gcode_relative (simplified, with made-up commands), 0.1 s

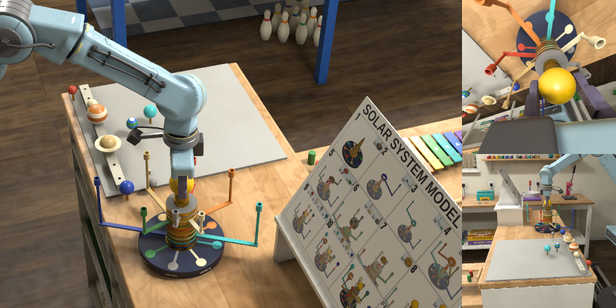R 586 -140 187, 0 -1 -100, -26 -97 1, 49. Base. Camera 239 -1226 1236, 29 70 -66, 94 -35 4

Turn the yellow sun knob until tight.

G91 G1 X4.2 Y-2.8 Z0.0 A0.0 B0.0 C-12.5 S46.6
